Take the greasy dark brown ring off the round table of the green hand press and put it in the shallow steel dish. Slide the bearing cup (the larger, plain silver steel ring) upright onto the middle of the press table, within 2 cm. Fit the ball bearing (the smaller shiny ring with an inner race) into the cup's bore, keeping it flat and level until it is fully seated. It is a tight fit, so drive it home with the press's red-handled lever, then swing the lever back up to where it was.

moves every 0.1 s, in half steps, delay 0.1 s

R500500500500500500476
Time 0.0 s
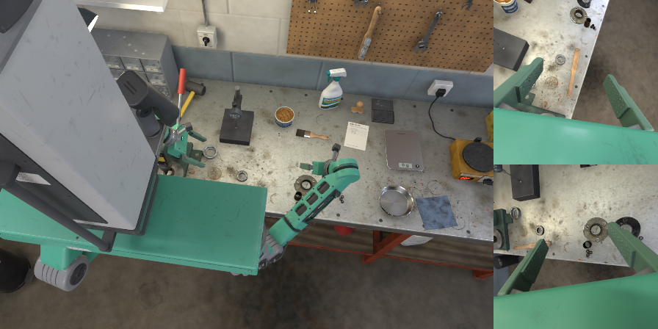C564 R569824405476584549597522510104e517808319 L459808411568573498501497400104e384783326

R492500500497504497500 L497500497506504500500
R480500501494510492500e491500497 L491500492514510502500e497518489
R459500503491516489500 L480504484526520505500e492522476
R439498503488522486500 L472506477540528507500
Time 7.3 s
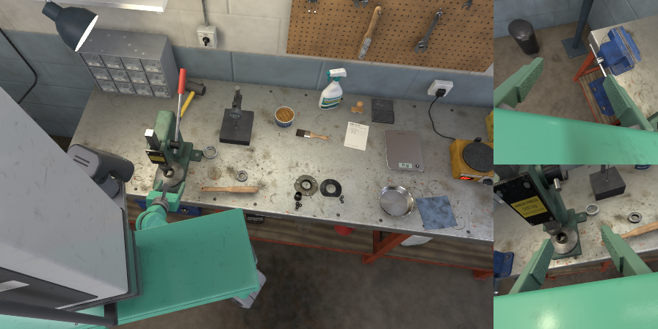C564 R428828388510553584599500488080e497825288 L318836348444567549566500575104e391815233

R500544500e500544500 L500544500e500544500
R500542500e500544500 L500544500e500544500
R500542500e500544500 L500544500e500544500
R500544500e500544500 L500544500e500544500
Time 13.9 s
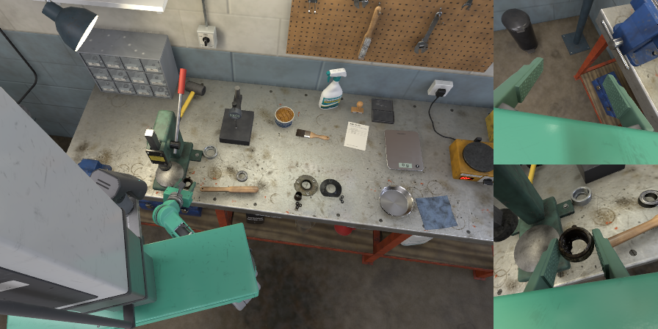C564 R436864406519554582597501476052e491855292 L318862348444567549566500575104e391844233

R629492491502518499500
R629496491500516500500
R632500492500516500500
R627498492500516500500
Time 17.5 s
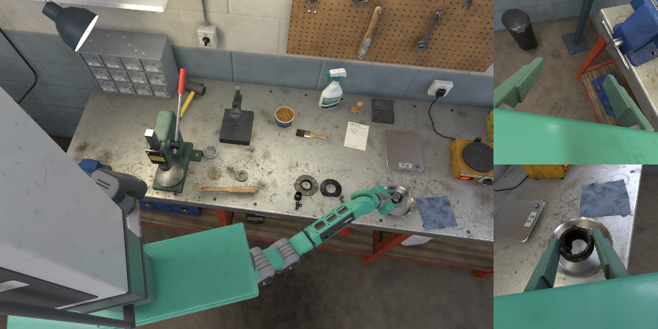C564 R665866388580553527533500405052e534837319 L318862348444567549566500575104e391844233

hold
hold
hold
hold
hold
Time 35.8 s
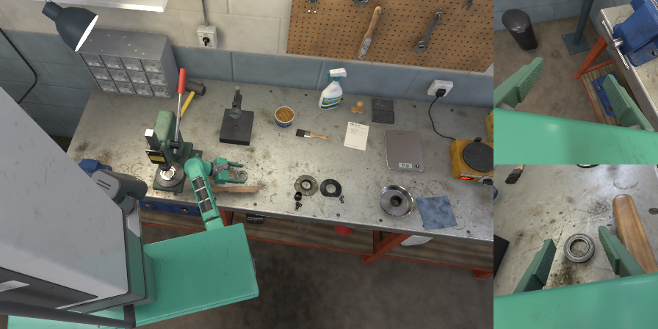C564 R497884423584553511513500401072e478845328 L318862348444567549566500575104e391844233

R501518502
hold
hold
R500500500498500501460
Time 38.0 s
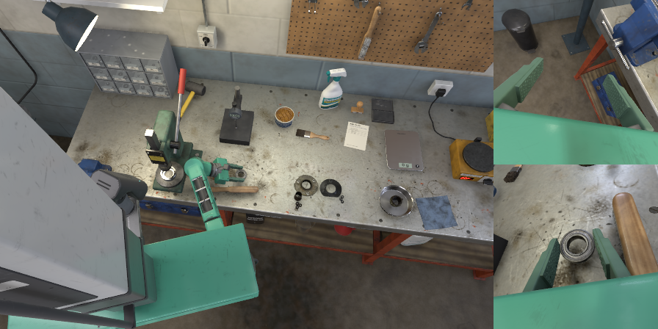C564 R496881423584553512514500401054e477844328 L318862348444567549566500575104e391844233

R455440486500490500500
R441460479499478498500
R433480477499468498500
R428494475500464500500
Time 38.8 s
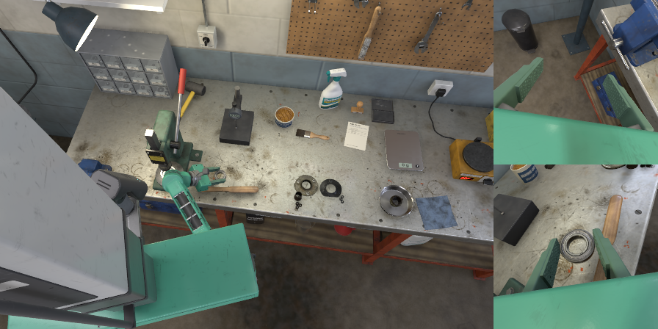C564 R472868415575553539547500412054e477849313 L318862348444567549566500575104e391844233

R417500471500462500500
R418500473500464500500
R418500473500462500500
R416500478500462500500
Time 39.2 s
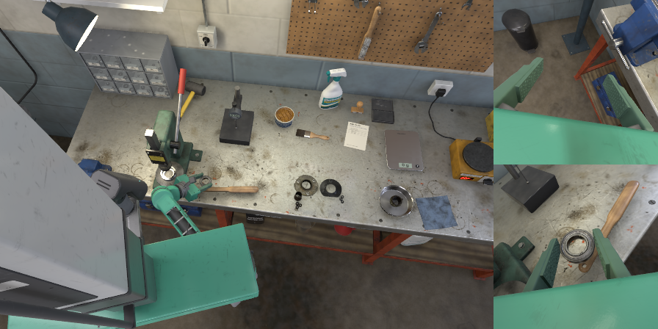C564 R455868409562553558569500427054e479851305 L318862348444567549566500575104e391844233

R416500483500462500500
R412500491500462500500
R410500497501462502500
R409500504501462502500
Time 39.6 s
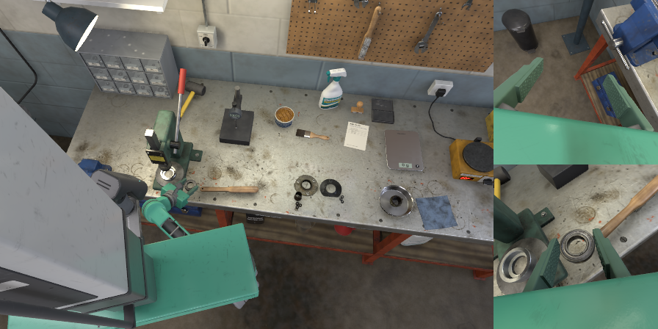C564 R440868406546553571584499446054e481852300 L318862348444567549566500575104e391844233

R408498511500462500500
R409498515500464500500
R414500515500466500500
R434502510500472500500
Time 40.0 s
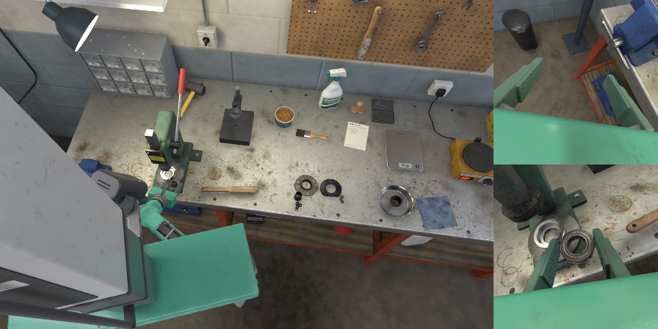C564 R418868407524553581596500472054e479852301 L318862348444567549566500575104e391844233

R454500506500480500500
R478500504501490502500
R493498503501496502500
hold
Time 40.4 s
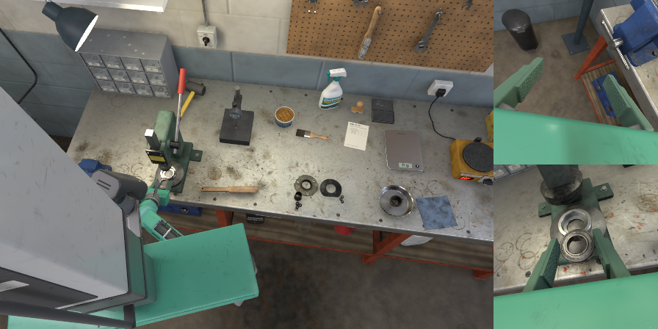C564 R408868409511553584599500487054e477851302 L318862348444567549566500575104e391844233

hold
R500500500
R501502506
R502502519
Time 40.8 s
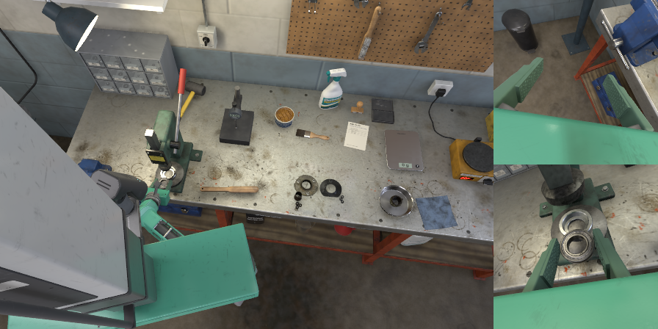C564 R408868409511553584599500487054e477852302 L318862348444567549566500575104e391844233

R506504535
R506506550
R507508552
R507506548
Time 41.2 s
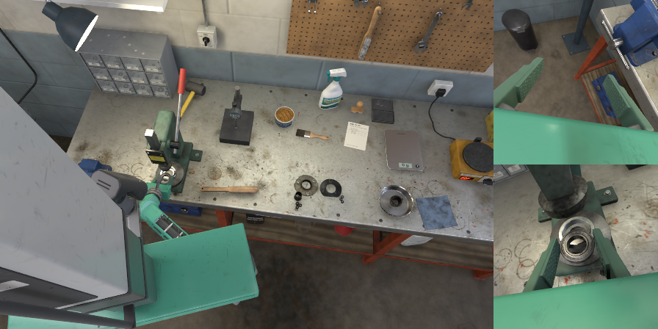C564 R409869415511553584599500487054e475851304 L318862348444567549566500575104e391844233

R505504538
R505504529
R502502517
R502502508
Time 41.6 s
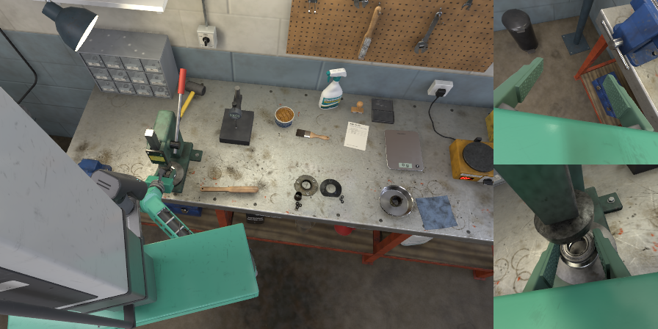C564 R410870424511553584599500487054e473850308 L318862348444567549566500575104e391844233

hold
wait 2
R499500498
R499504498
R499506498
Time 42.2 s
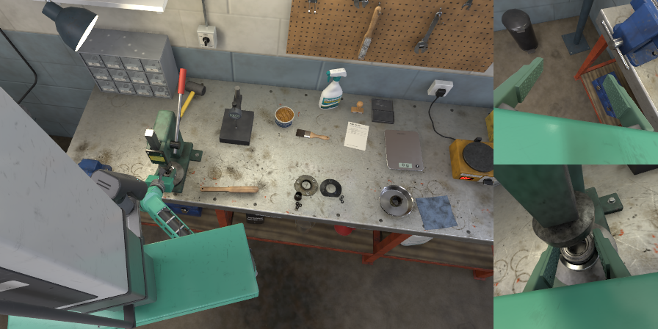C564 R410871424511553584599500487054e473850308 L318862348444567549566500575104e391844233

R500506500
hold
hold
R500502500
hold
hold
R500504500
hold
hold
R500506500498500501516
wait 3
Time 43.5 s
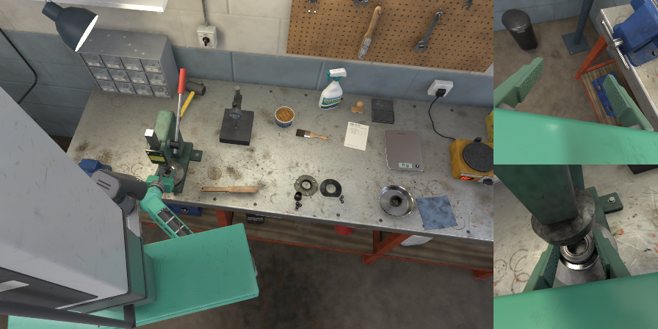C564 R410871424511553584599500487054e473850308 L318862348444567549566500575104e391844233

hold
hold
R500502500
hold
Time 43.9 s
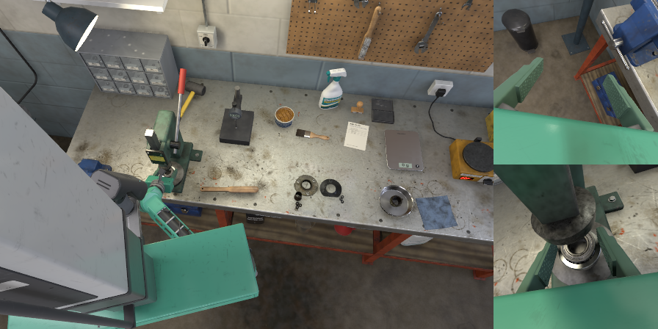C564 R410871424511553584599500487066e473850308 L318862348444567549566500575104e391844233

hold
R502504499500500500500
hold
hold
R502502499505500497500
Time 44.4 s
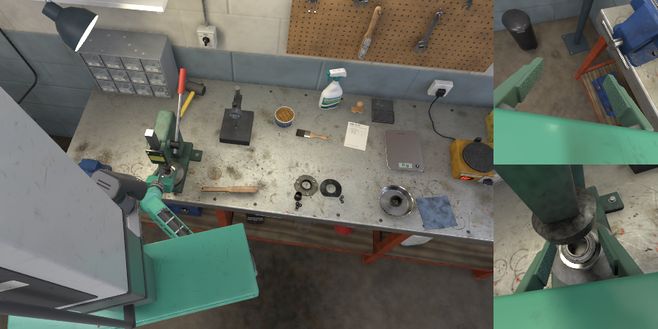C564 R410871424511553584599500487070e473850308 L318862348444567549566500575104e391844233

R502500499513500496500
R501498497519500493500
R501496497521500492497
R499496498519500493500
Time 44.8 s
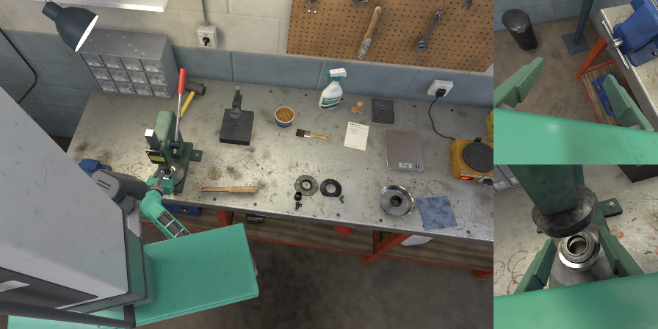C564 R410871424512546588599498487070e474851307 L318862348444567549566500575104e391844233

R500496500515502495500
R500498500510502497500
hold
hold
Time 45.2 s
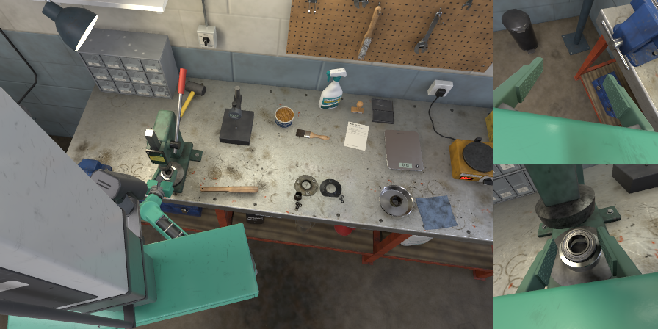C564 R410871424514535592599496486067e474851306 L318862348444567549566500575104e391844233

R500500500500500500460
R500500500500500500460
R500500500499500498460
R497498499500498500460
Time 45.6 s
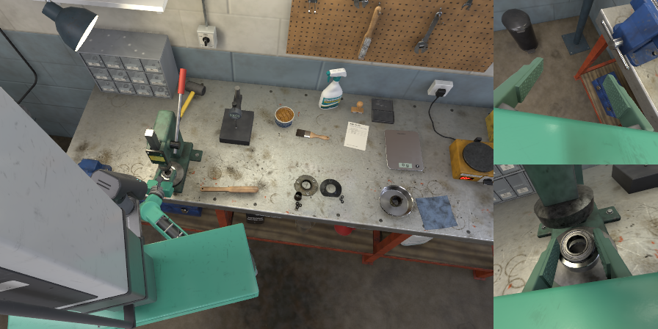C564 R410871424514535593599496486055e474851306 L318862348444567549566500575104e391844233

R497498499500500500490
R500500500500500500490
R500500500498500501490
R501500502493500503500
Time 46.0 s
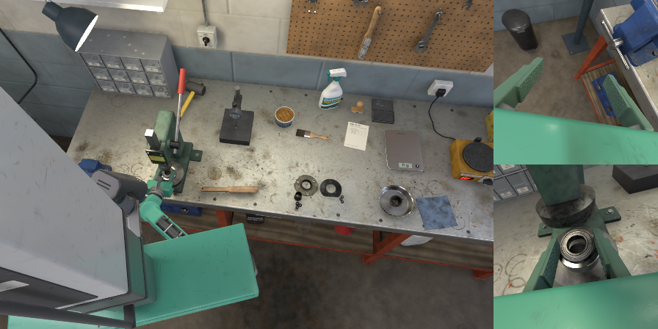C564 R410871424514535593599495486054e474851306 L318862348444567549566500575104e391844233

R501498502487500504500
R501496502483500506500
R500496500481500507500
R500498500481500507500
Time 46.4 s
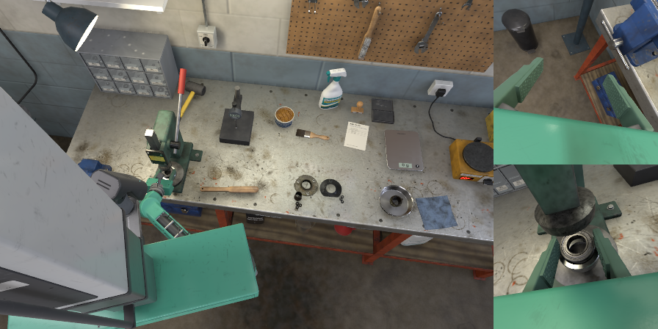C564 R410870424513544589599498487054e474851307 L318862348444567549566500575104e391844233

R500498500483498506500
hold
R501498502496500502500
hold
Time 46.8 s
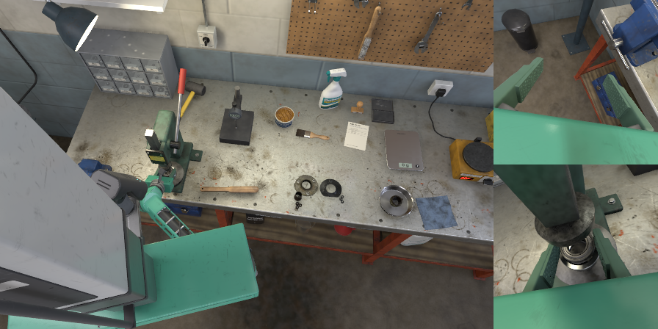C564 R410870424510553584599500488054e473850308 L318862348444567549566500575104e391844233

hold
hold
R499502498502500504500
R499504498501500506500
R501504497501500506500
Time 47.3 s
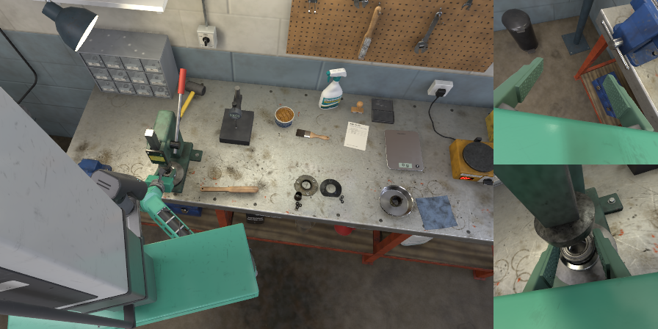C564 R410870424510553584599501487054e473850308 L318862348444567549566500575104e391844233

hold
hold
hold
R498500501502500499500
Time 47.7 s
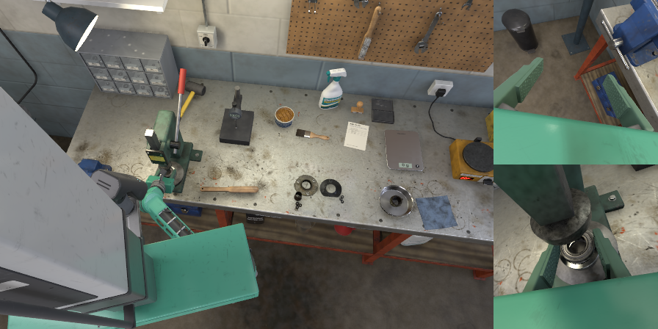C564 R410871424509553584599504487054e474850307 L318862348444567549566500575104e391844233

R498500501504500498500
hold
R500502500
hold
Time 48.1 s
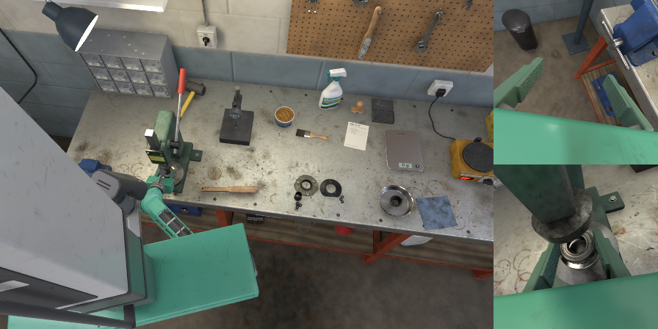C564 R410871424509552585599503488054e474850307 L318862348444567549566500575104e391844233

R500504500
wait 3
R500502500
R500504500500500500516
hold
hold
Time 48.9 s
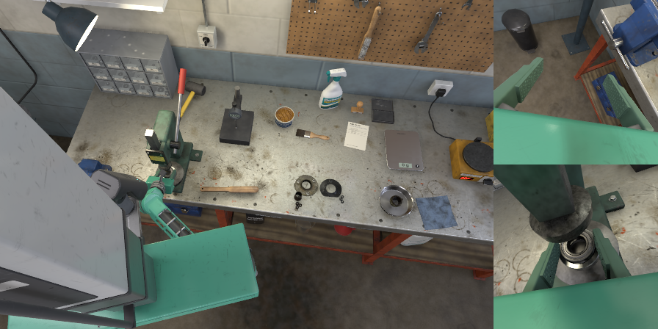C564 R410871424509551585599503487054e474850307 L318862348444567549566500575104e391844233

hold
hold
hold
R504508500498500501500
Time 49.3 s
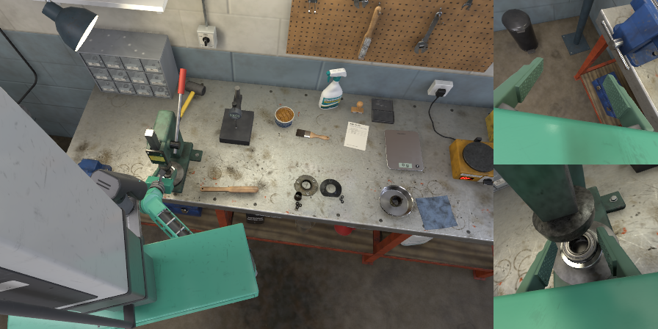C564 R409871424509551585599503488069e474850307 L317862348444567549566500575104e391844233

hold
hold
R503498488
R500488473
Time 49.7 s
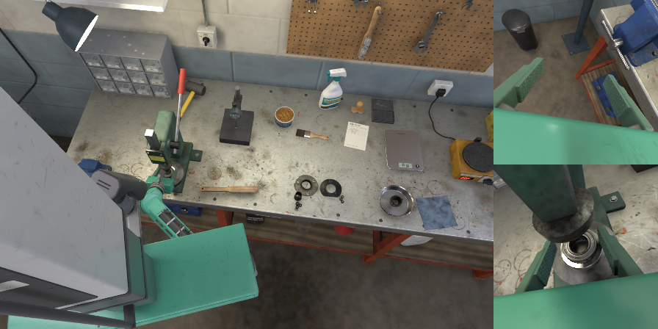C564 R409871424509551585599503488070e474850307 L318862348444567549566500575104e391844233

R496480455
R494476445502500499500
R505472442509502496500
R520464448521504492500
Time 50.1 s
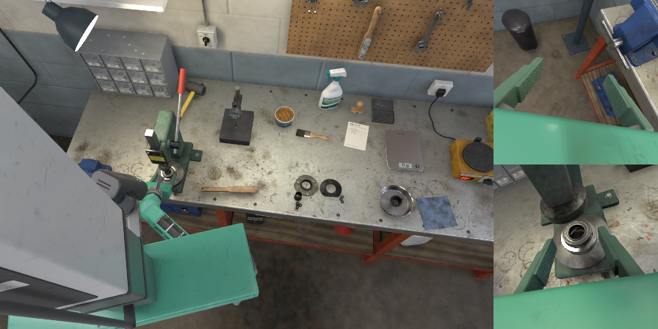C564 R409867414509551586599503488070e476851304 L318862348444567549566500575104e391844233

R540456468534510488500
R557448486545514483500
R564442496552514479500
R564440496553512477500
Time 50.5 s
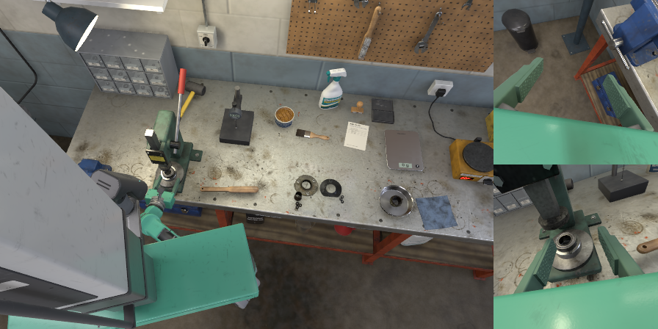C564 R418858408519527594598497481070e483853297 L318862348444567549566500575104e391844233

R564442494552512475500
R564440494554510474500
R562438495554510474500
R560436496553508472500
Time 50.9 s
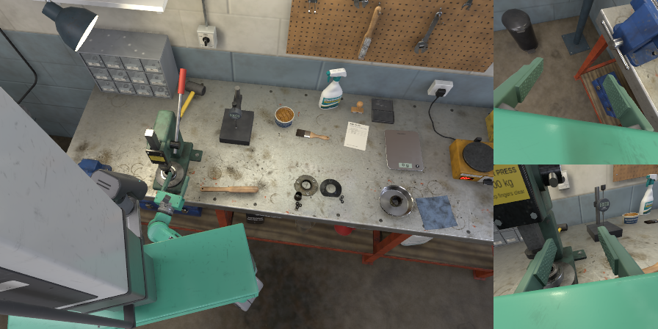C564 R429847407527492596596491473070e490854293 L318862348444567549566500575104e391844233

R555434498552508470500
R551432500550508469490
R546430502549508468500
R543428506547506464500
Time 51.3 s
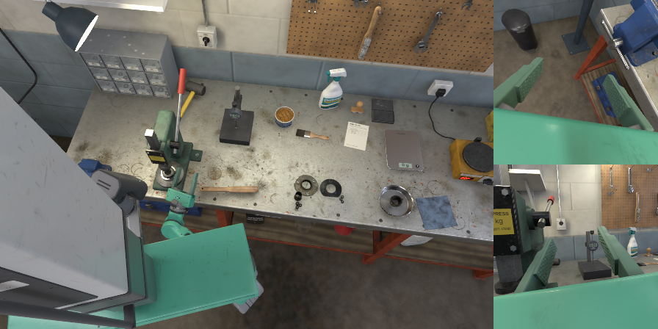C564 R442831406525450583591482461070e494855289 L318862348444567549566500575104e391844233

R537428511544506463500
R531428514542506462500 L503500501503500501460
R525428519540506459500 L507492505510498502460
R519428522536506456500 L516484510520498504460
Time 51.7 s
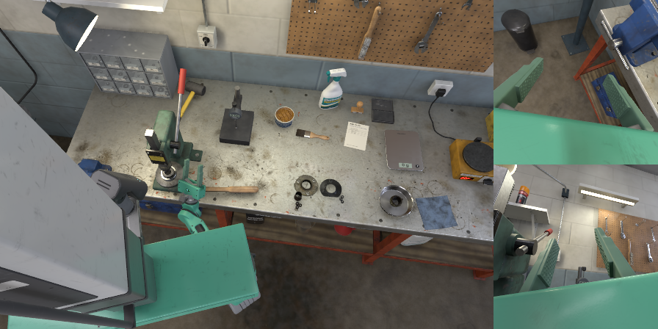C564 R449816409511422561583473451060e493855290 L318862348444566550566499575104e391844233

R514430524533506453500 L524476513528498507500
R509430527529506450500 L530472517535500508460
R505436533526508448500 L533470518538504506460
R503440539522508445500 L535468518538506504460
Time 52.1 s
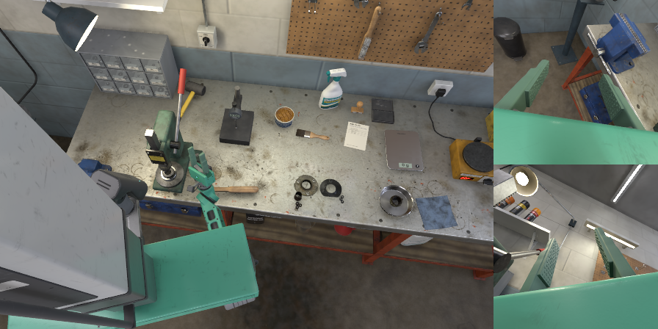C564 R451802414484411542569459440060e490855296 L323857351441552562566486574081e391841225

R499448545516508446500 L535468518538510504464
R496450551513510443500 L536466520537512502500
R492460557506510444500 L535468518536514501500
R491468564504512445500 L535466518536516501500
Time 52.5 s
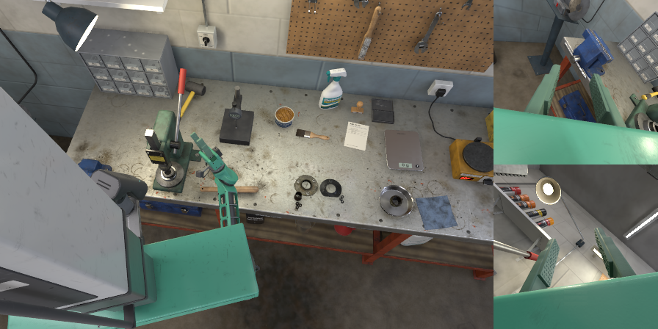C564 R451791424453419534545444430060e490853307 L330851355445533577571469563045e391836216

R485478571500512445500e512484565 L536470516533518500500
R483482575495514443500 L539470517532518498500
R479490581491516444500 L541470516531522496500
R478496579490518447500 L542470513530524497500
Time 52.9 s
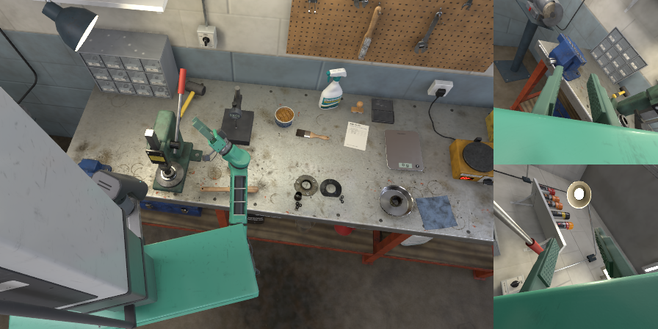C564 R449787438429443541514431429060e492849320 L338844358456514589577456545040e392834211

R480504569489516454500e502482532 L536478509524520495500e517470498
R484506559489514463500e501476544 L527478509520516495500
R484508554491512467500 L524478508516516497500
R482510564489516463500e498486523 L529478510518520496500e519492511
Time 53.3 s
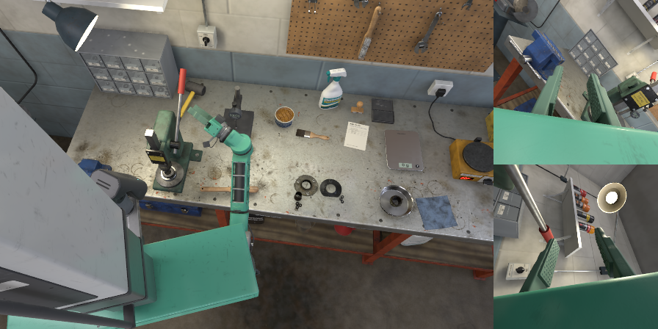C564 R445787452420469552485427434060e493843331 L345839360469500595581447526040e394830211

R481508576486522458500 L538478510519528493500e522504514
R478508588483526455500 L545478511516532492500e524512517
R478506593483528455500 L546474513514534491500e522514523
R470510581488522466500 L546472513511536490500e517518527
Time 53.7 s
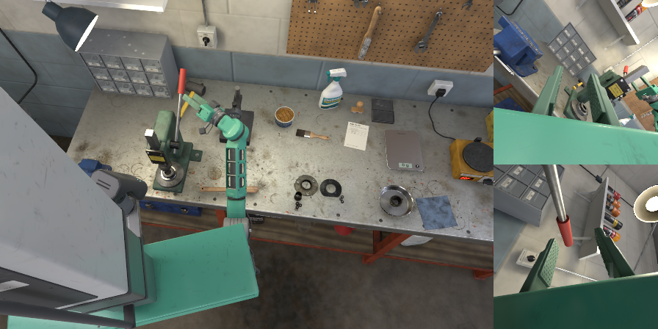C564 R441789469425498566454430446060e491836342 L353834362487489599581441504040e398830213

R458508569494510483500 L547476511509536491500e515522531
R449510560e477454540 L546476509505536491500e511526532
R447508556e477454535 L546476507503538492500
R452506548e478458528 L539480508498534492500e505516524
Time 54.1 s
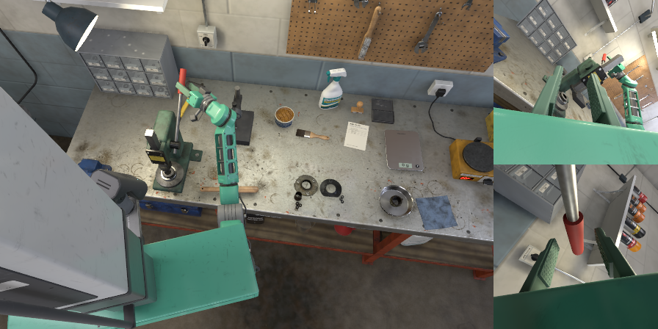C564 R433790483430509571443433452060e486826352 L363829364511484598575436481040e401834219

R465508537 L532488507497528495500e498524532
R479504521 L521490503498520496500e497524521
Le500516513
hold
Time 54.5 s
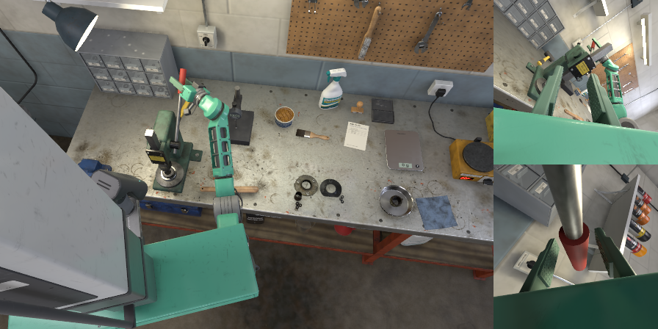C564 R427791490430509571443433452060e483820357 L368827365527485595568433470040e401838225

hold
hold
R497488490504498494472
R497472479509494487500
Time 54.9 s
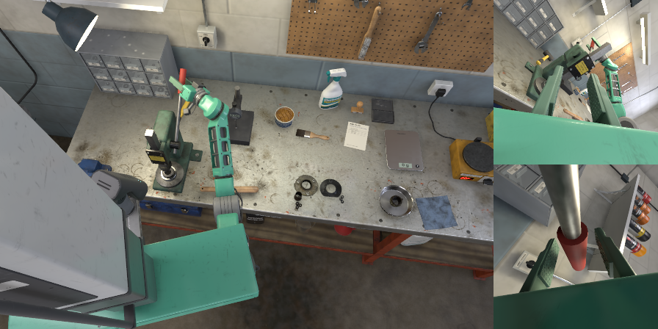C564 R427791490430509571443434452060e483819357 L368827365528485595568433469040e401839225

R493450463517490481500
R493436448521488479500
R488418428527486478500
R483416415528484475476
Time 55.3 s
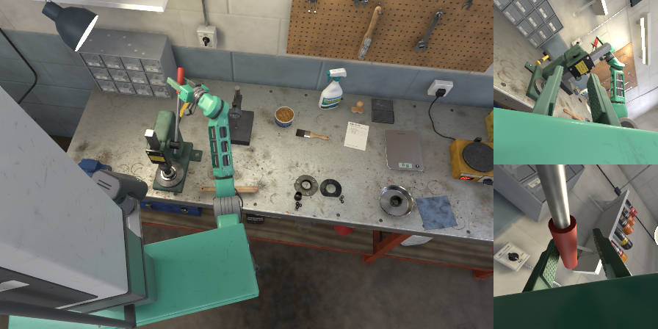C564 R427781482427511567438448441051e483819357 L368827366528484595568433469040e401839225

R479426406528484475500
R477432398529482477500
R473444393529482477500
R472450387529480477500 L500500500
